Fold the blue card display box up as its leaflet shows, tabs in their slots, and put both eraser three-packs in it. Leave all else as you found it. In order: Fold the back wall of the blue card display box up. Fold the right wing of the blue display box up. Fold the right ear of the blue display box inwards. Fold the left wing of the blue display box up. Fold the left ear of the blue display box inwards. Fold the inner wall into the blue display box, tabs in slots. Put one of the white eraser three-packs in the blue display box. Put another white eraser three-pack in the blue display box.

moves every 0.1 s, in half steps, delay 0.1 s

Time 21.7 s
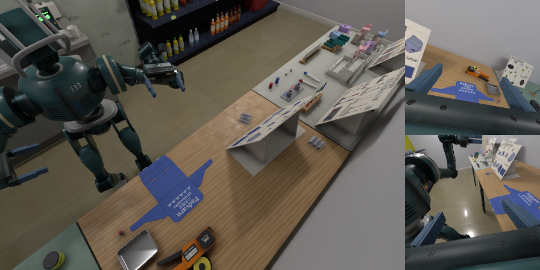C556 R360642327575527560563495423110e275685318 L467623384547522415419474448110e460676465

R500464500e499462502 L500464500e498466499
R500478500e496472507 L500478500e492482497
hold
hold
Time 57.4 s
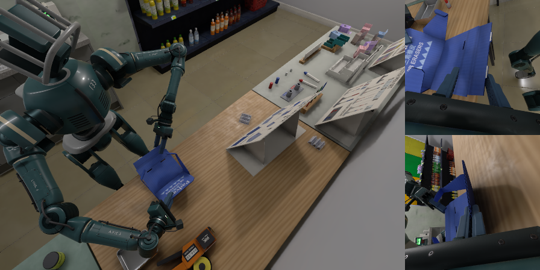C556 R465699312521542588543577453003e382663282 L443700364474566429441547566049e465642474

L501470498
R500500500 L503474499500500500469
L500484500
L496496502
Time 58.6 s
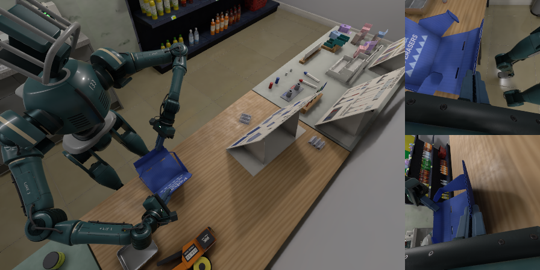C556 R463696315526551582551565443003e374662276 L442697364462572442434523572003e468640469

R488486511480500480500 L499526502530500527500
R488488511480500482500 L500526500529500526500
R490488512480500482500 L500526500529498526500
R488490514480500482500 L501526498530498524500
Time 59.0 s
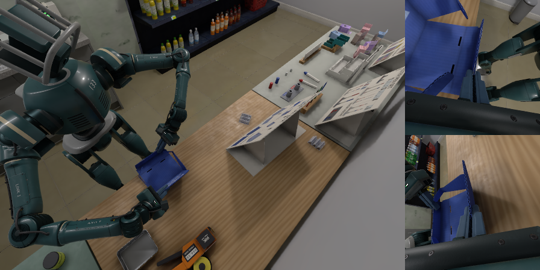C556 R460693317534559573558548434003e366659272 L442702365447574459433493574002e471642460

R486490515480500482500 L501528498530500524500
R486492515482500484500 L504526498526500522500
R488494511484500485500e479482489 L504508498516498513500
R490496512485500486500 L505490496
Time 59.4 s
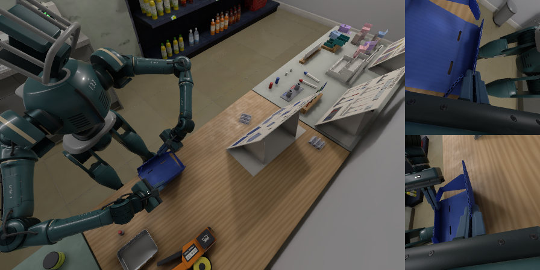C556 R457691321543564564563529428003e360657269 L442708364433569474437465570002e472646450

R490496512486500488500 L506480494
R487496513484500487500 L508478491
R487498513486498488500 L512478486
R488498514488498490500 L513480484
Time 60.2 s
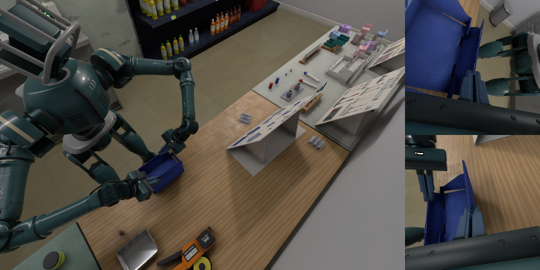C556 R453689325557566549566500425003e354652266 L446701361431569477438461569002e473644445

L516492479e500496488
L516494482e500500488
L512494486e501494491
Le500498500
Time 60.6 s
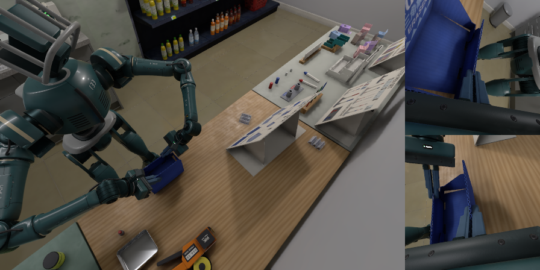C556 R453689325558566548566497425003e353652266 L449700358431569477439461569002e473643441

hold
hold
L501496498497498498523
L496492502495498497500
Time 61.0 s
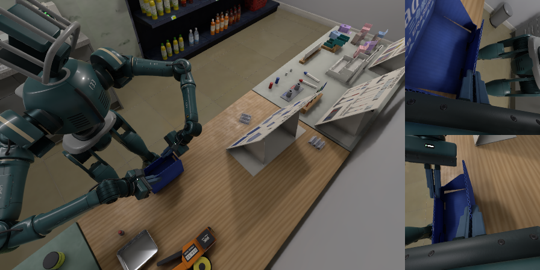C556 R453689325558566548566497425003e353652266 L449700357431569477438461569002e473643441

L488482507486498488500
L482476512477498480500
L479476517475498476500
L477484521475500476500
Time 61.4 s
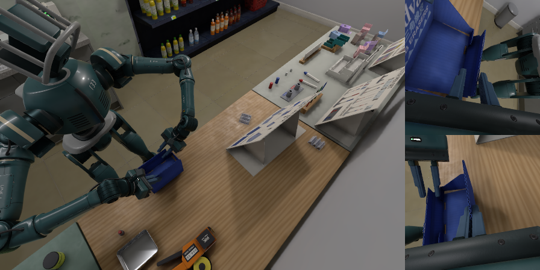C556 R453690326557567548566498425003e354652266 L447697359437572470435473571025e473641448

L474494526475500476500
L471502529475500476500
L471506529474502478500
L474508529472502477500e478498560
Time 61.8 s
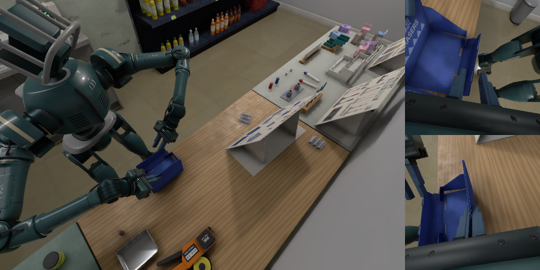C556 R453690326556567549566498425003e354652266 L441695364451575455432500574025e470638463

L480516523473500475500
L486524515475500476500
L492534509476500477500
L496536502475500479500
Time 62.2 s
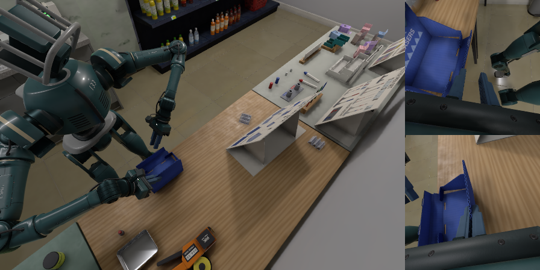C556 R453690326556567548566498425003e354652266 L437698369465572440435528571025e466639474

L497522501484500487500
L499508502
hold
hold
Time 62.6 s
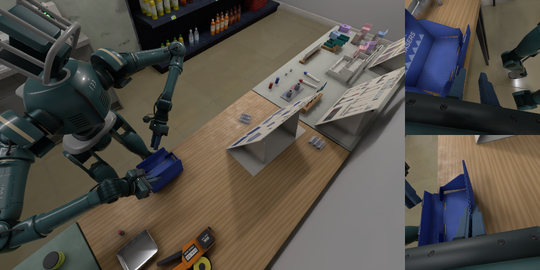C556 R453690326556567549566498425003e354652266 L436703370472567432439542567025e464642478

L507504497493502493505
L513508492487502487500
L525502476487502487500
L537494462487500487500
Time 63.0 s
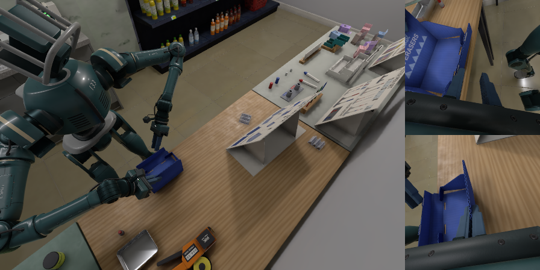C556 R453690326557567548566498425003e354652266 L438704368475565428442550565030e463644478

L538496460484498485500
R499502502 L532502466478498479503
L526504471478498479500
L521506478485498483495
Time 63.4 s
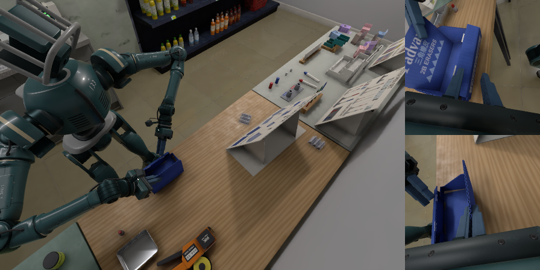C556 R453690326557567548566497425003e354652266 L445703360484556419450566556033e464647475

L514508485499498494500
L511510490510498507500e516480475
L509510494516498513500e521466468
L507514497519498515492e519466467
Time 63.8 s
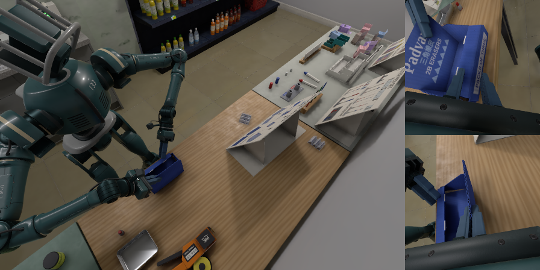C556 R453690326557567547566497425003e354652266 L448704357485556419450567555028e465649473

L506520499526498519500e518474462
L502528501532498521497e517480459
L502530504533496522500
L501530506533496522500
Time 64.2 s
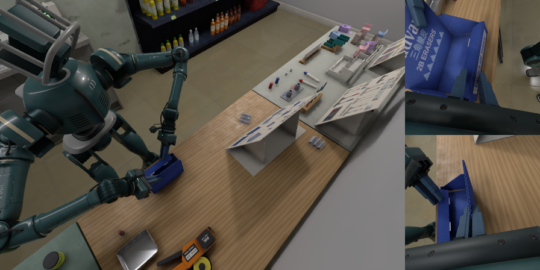C556 R453690326557567547566497425003e354652266 L448706356478567429442550565022e469642466

L499526504523500515500
L498520503513500509478
L497516505
L498512503
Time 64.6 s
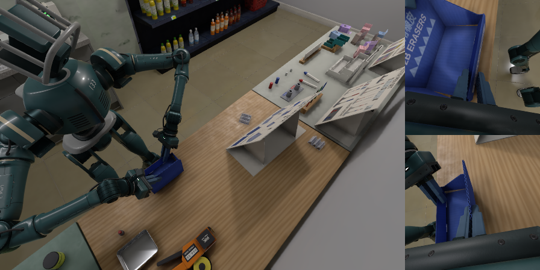C556 R453690326557567548566497425003e354652266 L448710357472573438437535570015e471642461

L497510505505500503500
L497510505510500507500
L498510503519500515500
L498508503526500522500
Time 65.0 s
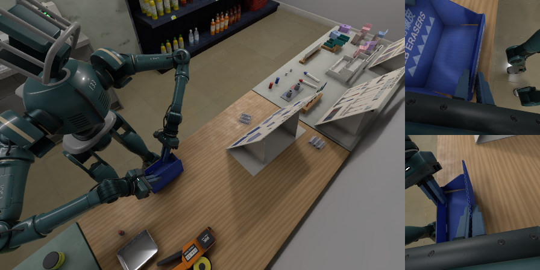C556 R453690326557567548566497425003e354652266 L448710357470575441436530571014e471642460

L498508503529500526500
L498508503527500525500
L498508503518500516500
hold
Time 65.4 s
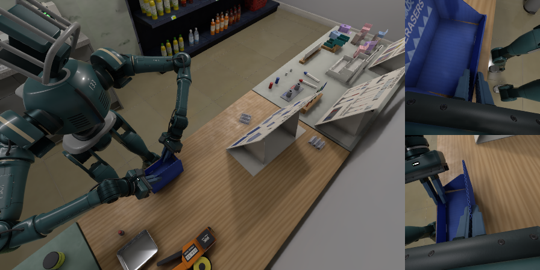C556 R453690326557567548566498425003e354652266 L448709357457578455433506574013e472642453

hold
R500498500502498501513
hold
R498498499500500500500
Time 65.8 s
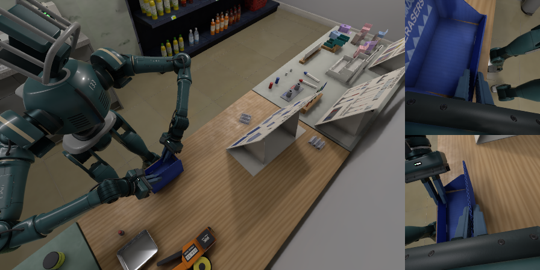C556 R453690326557567549566498425010e354652266 L448709357456578455433505574013e472643452

hold
hold
R502498501
R501488498
R494452491
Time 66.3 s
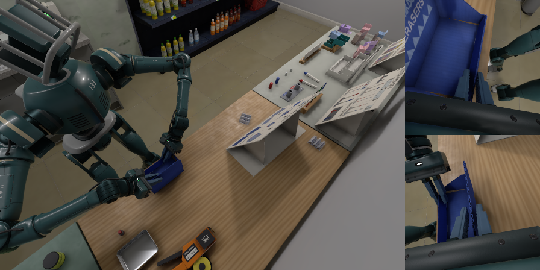C556 R452690326557567548566498425016e354652266 L448710357456578455433505574013e472643452

R484426492 L497508505503500502500
R475448527501504503500 L497510505508500505500
R471486567498510506493 L496510507513500509500
R471510584498514506500 L496510507514500512500
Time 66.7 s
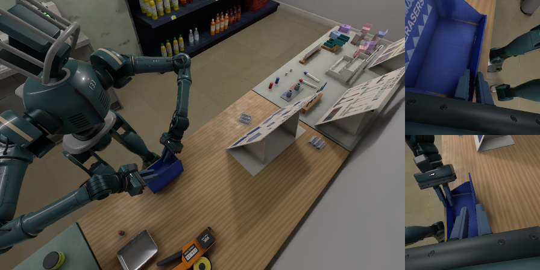C556 R449678327557567548565498424016e352647265 L448710357455578456433503574013e472643452

R469522580499512504500 L495512508516500513500
R468544563501508503497e522522510 L493512507517500514500
R472568546e509534508 L492512509519500515500
R480584527
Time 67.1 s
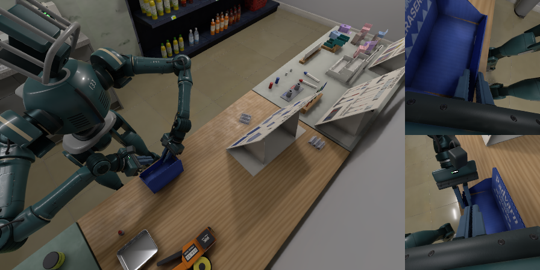C556 R442684344559569542558499419000e358650267 L448710357450578462433493574014e473643449

R490586512
R498564503
R500540500
R498528499
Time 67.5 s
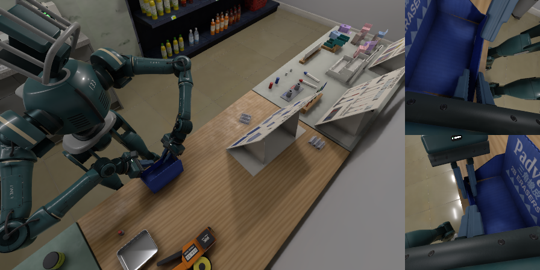C556 R440701348559569542558500419000e357659269 L448710357448578464433489574014e473643448

R498524499
hold
R498518496
hold
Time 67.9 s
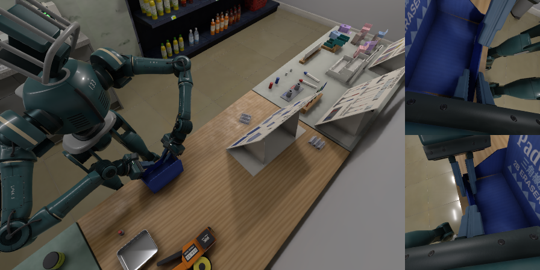C556 R440703348560568542559499419000e356661269 L448710357448578464433489574014e473643447

hold
R501522496 L496520507507502504507
R502524494 L496526507
R500530493498500506500
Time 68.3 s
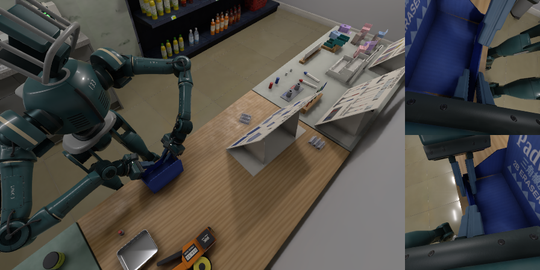C556 R440703348560568543559499419000e356661269 L448710357448578465434489574014e473643447

R500534493
R499536494
R497540493
L498520503504500501507
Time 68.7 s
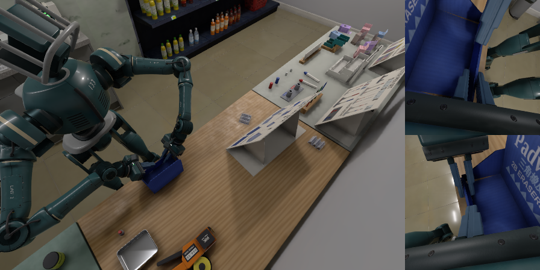C556 R440704347561567543559499419000e355662269 L448710357447577465434488574014e473644447

R495536497 L499516502503500502507
hold
R494530498 L499508502503500502500
R496522499 L499500502
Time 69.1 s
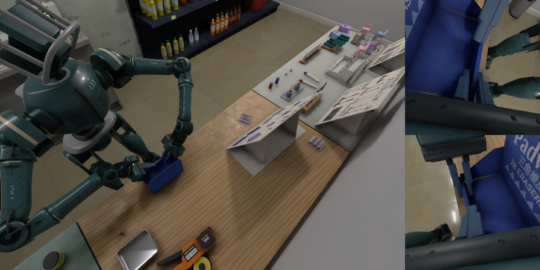C556 R441705347561566543559498419000e355662269 L448712357447577466434487574013e473645447

R496514499 L499492502
R496512499
hold
hold
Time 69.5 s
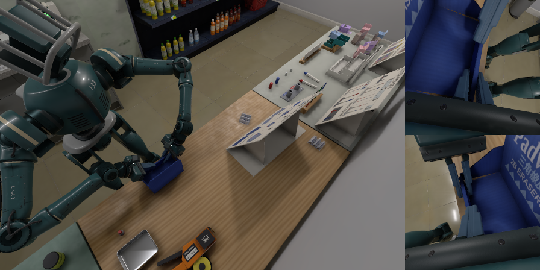C556 R441705347560568543559500419000e355662269 L448711358447578467434486574013e473644447

L500494500
hold
R496516499
R496522499e505502503
